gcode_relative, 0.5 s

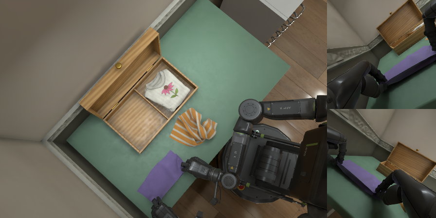R 512 184 808, 48 9 -87, 87 -16 47, 0, tips 15 40 124, 25 47 125, 6 48 124, -10 43 56, -22 42 51. L 582 358 808, 50 -21 -84, -78 31 -54, 0, tips 15 -36 124, 24 -47 125, 6 -47 124, -10 -43 56, -22 -41 51. Base. Camera 628 150 2115, 5 -15 -99, -94 -33 0

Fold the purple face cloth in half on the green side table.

T1 G91 G1 X-19.2 Y7.8 Z0.2 A0.8 B0.5 C3.2 S0.0
T2 G91 G1 X-13.0 Y5.2 Z0.3
